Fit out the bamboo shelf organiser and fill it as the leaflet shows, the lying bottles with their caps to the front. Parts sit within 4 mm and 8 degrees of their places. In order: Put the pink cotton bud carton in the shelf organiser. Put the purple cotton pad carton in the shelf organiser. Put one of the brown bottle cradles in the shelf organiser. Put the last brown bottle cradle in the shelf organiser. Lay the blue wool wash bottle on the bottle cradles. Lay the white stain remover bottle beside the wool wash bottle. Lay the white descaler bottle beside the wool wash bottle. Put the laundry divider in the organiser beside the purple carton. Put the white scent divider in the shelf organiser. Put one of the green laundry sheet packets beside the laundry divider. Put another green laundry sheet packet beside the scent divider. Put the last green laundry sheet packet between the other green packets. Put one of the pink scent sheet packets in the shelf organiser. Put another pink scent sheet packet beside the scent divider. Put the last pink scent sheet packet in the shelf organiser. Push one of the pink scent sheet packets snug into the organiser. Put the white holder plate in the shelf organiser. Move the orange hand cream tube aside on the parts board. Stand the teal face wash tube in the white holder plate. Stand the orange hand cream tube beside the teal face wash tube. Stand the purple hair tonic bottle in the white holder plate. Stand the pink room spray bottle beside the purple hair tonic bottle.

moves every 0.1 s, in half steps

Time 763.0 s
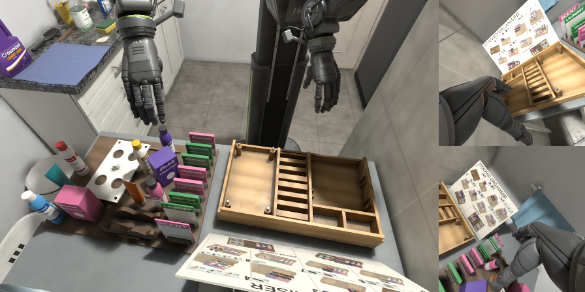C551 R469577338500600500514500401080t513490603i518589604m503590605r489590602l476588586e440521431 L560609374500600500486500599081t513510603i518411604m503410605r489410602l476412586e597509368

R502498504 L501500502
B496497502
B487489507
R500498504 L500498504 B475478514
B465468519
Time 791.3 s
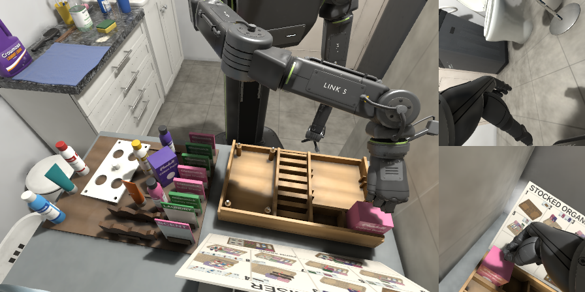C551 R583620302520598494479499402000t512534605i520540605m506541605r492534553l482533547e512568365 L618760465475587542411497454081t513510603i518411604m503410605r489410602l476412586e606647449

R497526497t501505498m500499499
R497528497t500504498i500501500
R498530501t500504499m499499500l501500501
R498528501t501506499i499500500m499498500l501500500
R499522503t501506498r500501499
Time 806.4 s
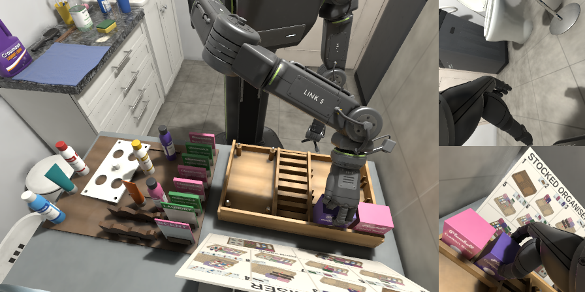C551 R563633306500600499478499402045t513510605i520567605m506568605r491536547l482535543e504563363 L618760465475587542411497454081t513510603i518411604m503410605r489410602l476412586e606647449

R497520503
hold
Rt500510499i499495499m500496499
Rt500503500i500498500m500499500
Rt500499500i500501500m500501500
Rt500499500i500501500m500501500
Rt500498500i500502500m500502500
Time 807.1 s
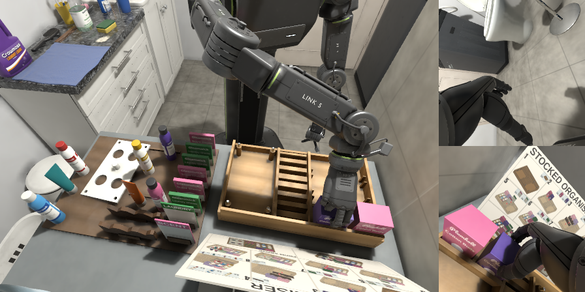C551 R563635306501600500478500403048t513508605i520569605m506569605r491536547l482535543e504565363 L618760466475587542411497454081t513510603i518411604m503410605r489410602l476412586e606647449

Rt500498500i500502500m500503500
Rt500495500i500506500m500506500r500499501l500500501
Rt500494500i500507500m500506500r500498503l500499503
Rt500496500r500498505l500499502
Rl501498504
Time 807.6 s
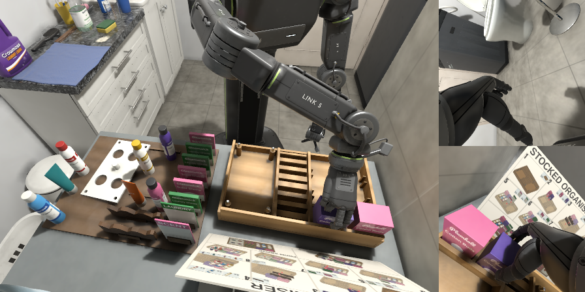C551 R563635306501600500478500403061t513502605i520576605m506576605r492534551l482534545e504565363 L618760465475587542411497454081t513510603i518411604m503410605r489410602l476412586e606647449

R499496503l500500503
R499476503r500500502e503486501
R496454502t500502500i500497500m500497500r500500504l500500503e495472502
R478440501t500508500i500492500m500491500r500500503e477458502
R456442500500498500500t500511500i500488500m500488500
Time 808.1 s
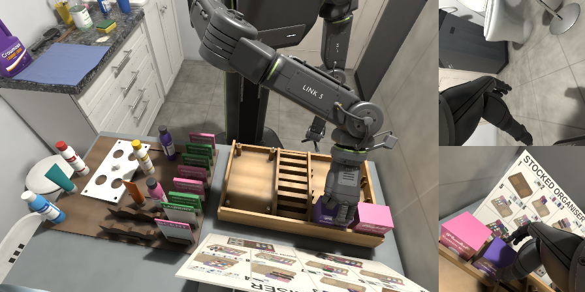C551 R562628306501600499478500403052t513506605i520571605m506570605r492534555l482533550e503561363 L618760465475587542411497454081t513510603i518411604m503410605r489410602l476412586e606647449

R421458501t500511500i500488500m500488500
R393476500t500510500i500488500m500488500
R373488500t500510500i500495500m500495500e388476505
R366494499t500508500i500495500m500495500e387480512
R363494498501498502500t500502499i499497499m500497499e386484519
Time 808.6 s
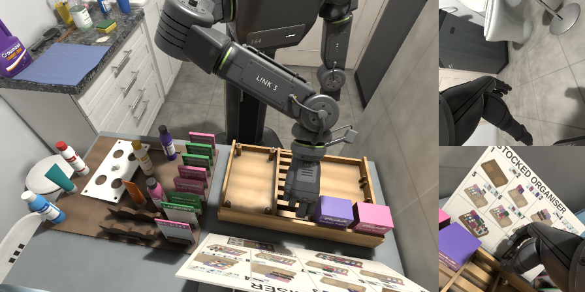C551 R538623305501600499479499402025t513520605i520558605m506558605r492534555l482533550e482554363 L618760466475587542411497454081t513510603i518411604m503410605r489410602l476412586e606647449

R361494499t500501500i500497500m500498500e386490525
R362496501t500502500i500499500e384504530
R362494501t500507499i500498500m500498500r500500499l501500499e384518535
R364496500t500501500i500499500m499500500r500500501l501500500e389522541 Le499500498
R364494500i500501500r500500501e399514548
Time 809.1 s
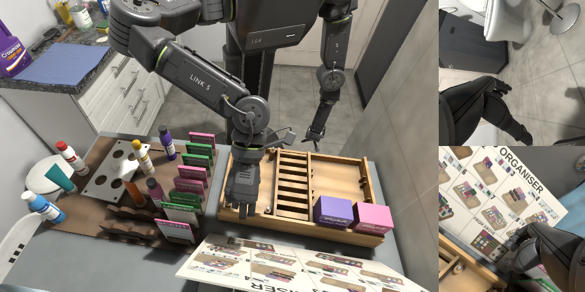C551 R509622304501600499479499402019t513524604i520555605m505556605r492534555l482533550e457555370 L618760465475587542411497454081t513510603i518411604m503410605r489410602l476412586e605647449

R366496499500498500500t500498500i500501500m500501500r500500501e403522553
R366494499t500499500e406530558
R364494500
R364494500
R364494500499500503500
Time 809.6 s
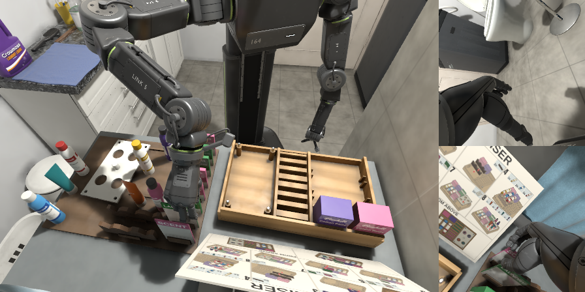C551 R480621303501600499481500402021t513522604i520556605m505556605r492534556l483533550e437560382 L618759466475587542411497454081t513510603i518411604m503410605r489410602l476412586e606647449

R366494499499498503500
R366500499e453514552
R368512500
R377536501
R391560501e477538526
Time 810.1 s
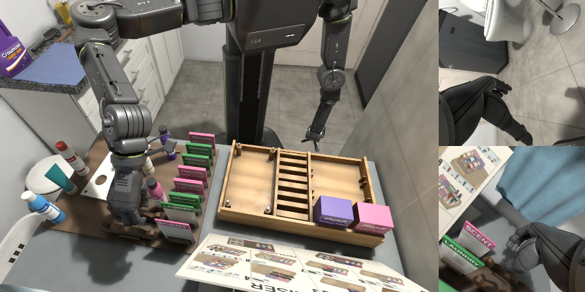C551 R452625302501600499482499402021t513522604i520556605m505556605r492534556l483533550e426564393 L618759465475587542411497454081t513510603i518411604m503410605r489410602l476412586e606647449

R417586500e491538509
R444598501
R472588502
R490568502
R499540503
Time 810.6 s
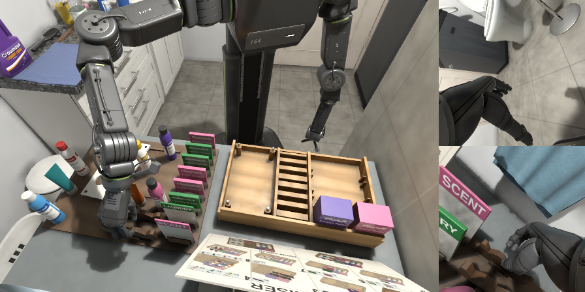C551 R442643302500600499481499402021t513522604i520556605m505556605r492534556l483533550e426571393 L618759465475587542411497454081t513510603i518411604m503410605r489410602l476412586e606647449

hold
hold
hold
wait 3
R505496502
R507496501
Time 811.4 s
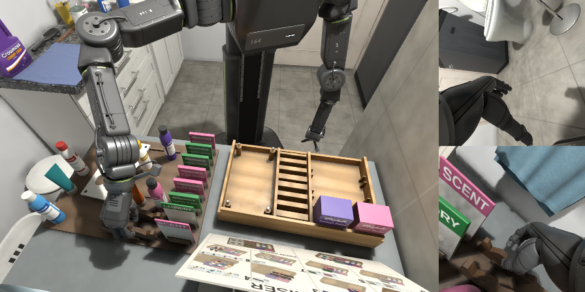C551 R442644302500600499481499402021t513522604i520556605m505556605r492534556l483533550e426572392 L618759465475587542411497454081t513510603i518411604m503410605r489410602l476412586e606647449

hold
hold
hold
R501510502
R500522500501498502500
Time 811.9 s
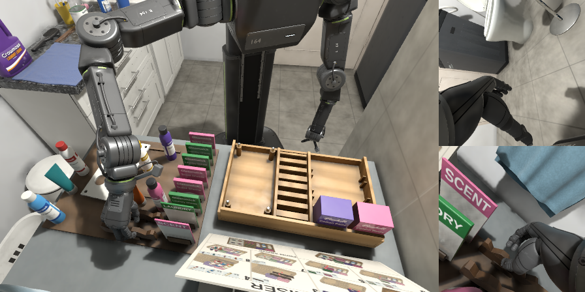C551 R443645302500600499481499402021t513522604i520556605m505556605r492534556l483533550e427572392 L618759465475587542411497454081t513510603i518411604m503410605r489410602l476412586e606647449

R500530500
R500528500
R501518502
hold
hold
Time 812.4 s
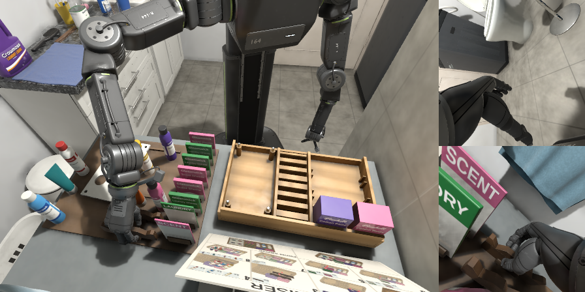C551 R443650302500600499482499402021t513522604i520556605m505556605r492534556l483533550e428573390 L618759465475587542411497454081t513510603i518411604m503410605r489410602l476412586e606647449

Rt500502500i500498500m500498500
Rt500504500i500496500m500495500
Rt500504500i500496500
Rt500504500i500496500m500495500
Rt500504500i500495500m500495500
Rm500495500
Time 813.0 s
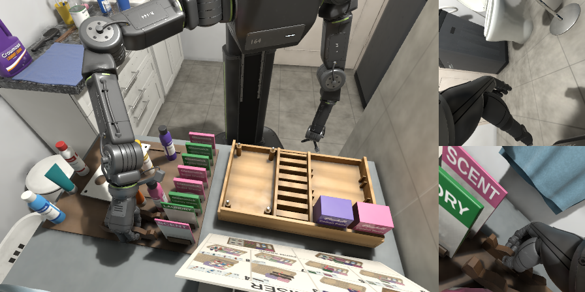C551 R443650301500600499482499402011t513527604i520551605m505550605r492534556l483533550e428573390 L618759465475587542411497454081t513510603i518411604m503410605r489410602l476412586e606647449

Rt500504500i500495500m500497500
Rt500499500i500495500m500501500
Rt500503499i500499499m500498499
Rt500508498i499498499m499496498r500500498l500500499
Rt501514496i499496498m499494497l500500498
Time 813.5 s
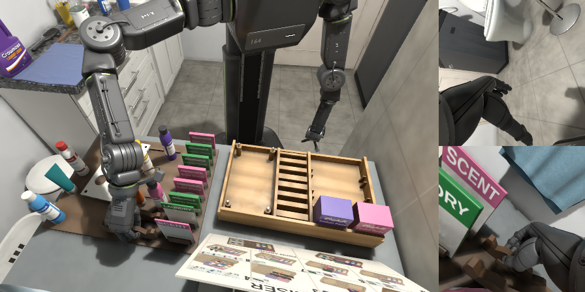C551 R443650301500600499482499402008t513527605i520548605m505548605r492534556l482533550e428573390 L618759465475587542411497454081t513510603i518411604m503410605r489410602l476412586e606647449

Rm499494497r500500497
R501494502i499494498m500493497l500500498
R501472502r500500498l501500498
R501444502r500500498
R501408502r500500498l500500498
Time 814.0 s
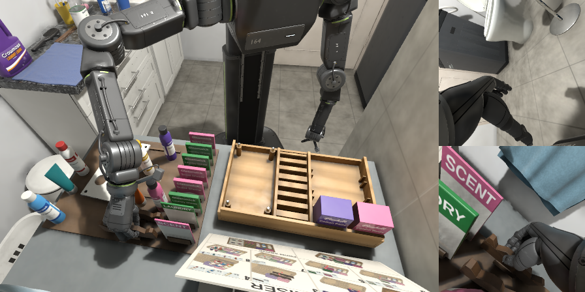C551 R443646301500600499482499402007t513528604i520548605m505548605r492533552l483533547e427572391 L618759465475587542411497454081t513510603i518411604m503410605r489410602l476412586e606647449

R502380504e483468525
R506364504r500500498l500500498 Le500500500
R515358504
R536364506r500500498l500501498
R559374509
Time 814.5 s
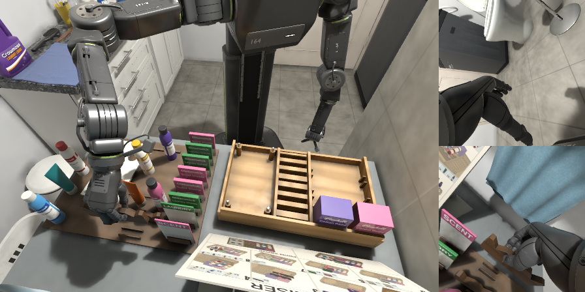C551 R445619302500600499482499402007t513528604i520548605m506548605r492533549l482533545e424566396 L618759466475587542411497454081t513510603i518411604m503410605r489410602l476412586e606647449

R590400514
R615430516r500501499l500501499e522468475
R634462519e533466461
R641484520e540468453
R643498521502502499500e547472448
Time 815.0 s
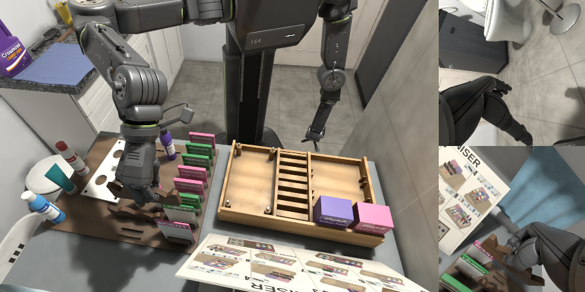C551 R468606305499600499482499402007t513528604i520548605m506548605r492534548l482535543e429560391 L618759465475587542411497454081t513510603i518411604m503410605r489410602l476412586e606647449

R643504521r500501499e554474445
R642508519e563476441
R642508519e571478439
R643508521e579478438 Le498500501
R643506521r499501500e590470442
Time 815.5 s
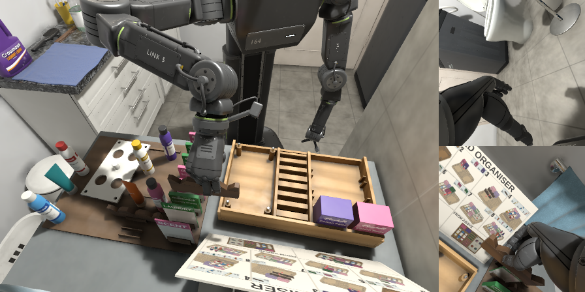C551 R498607309499600500481500402007t513528604i520548605m506548605r492535547l482535543e442555379 L618760465475587542411497454081t513510603i518411604m503410605r489410602l476412586e607647449

R643508521e601462446
R641508522e612456452
R642506519e619460457
R641506520e623472462
R641508520e632472471
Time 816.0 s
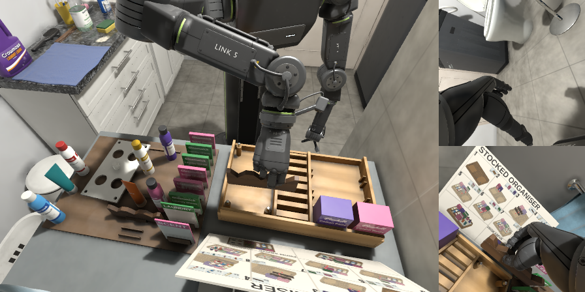C551 R528609313499600500481500402007t513528604i520548605m506548605r491536547l482535543e466547369 L618760465475587542411497454081t513510603i518411604m503410605r489410602l476412586e606647449

R641508520e633480479
R641506520e634490486
R641508522499502498500e635502492
R639512521e633514499
R636520520e631528504 Le502500499
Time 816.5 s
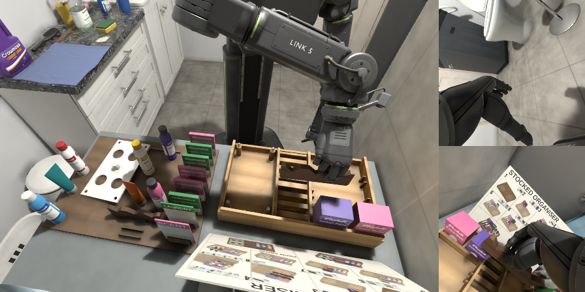C551 R559611317499600500480500402007t513528604i520548605m506548605r491536547l482535543e495545366 L618760465475587542412497454081t513510603i518411604m503410605r489410602l476412586e606647449

R627542519e626546507
R615566516e610574505
R587594513e582604498
R557606509e552618494
R528598505e526608495
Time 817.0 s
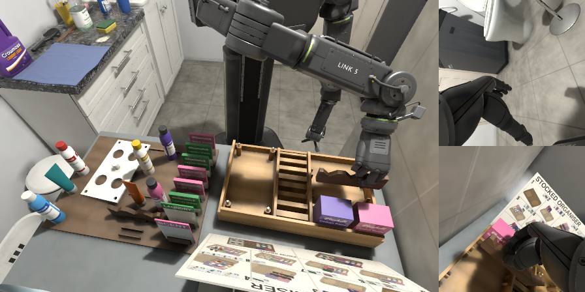C551 R582626321499600501480501402007t513528604i520548605m506548605r491536547l482535543e517561367 L618760465475587542411497454081t513510603i518411604m503410605r489410602l476412586e606647449

R507578501e508582494
R498546501e501552497
hold
hold
hold
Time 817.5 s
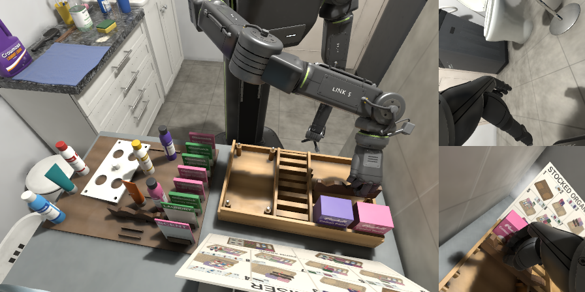C551 R583636321500600500480500402007t513528605i520548605m506548605r491536547l482535543e518571366 L618760466475587542411497454081t513510603i518411604m503410605r489410602l476412586e606647449

hold
hold
R496500500
R494500501
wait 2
Rt502512496i498494498
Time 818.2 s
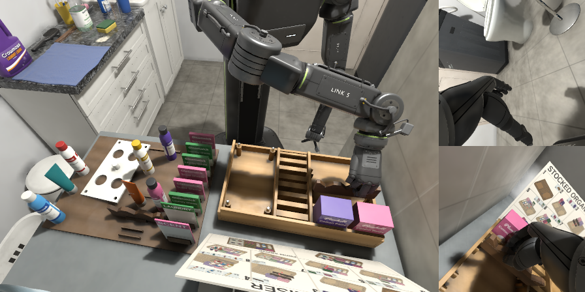C551 R583637321500600500480500402007t513528604i520548605m506548605r491536547l482535543e517572366 L618760465475587542411497454081t513510603i518411604m503410605r489410602l476412586e606647449

hold
hold
R497498499499500503500
R499500498498500505500e508512503
R498500496499500507500e511518506
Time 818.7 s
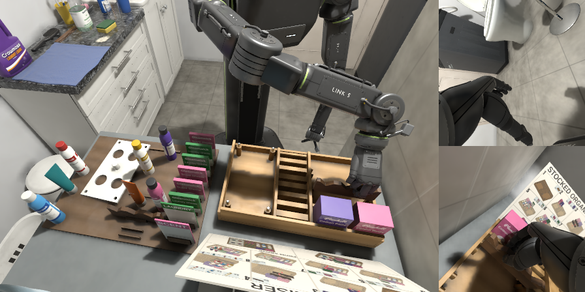C551 R583637320498600499480499402007t513529604i519548605m506548605r491536547l482535543e517572366 L618760466475587542411497454081t513510603i518411604m503410605r489410602l476412586e606647449

R498502496499500507500e511522506
R498508496e511522504 Le496500500
R499514498500500504500e511524506
R498522501e509528505
R498526501e504530505
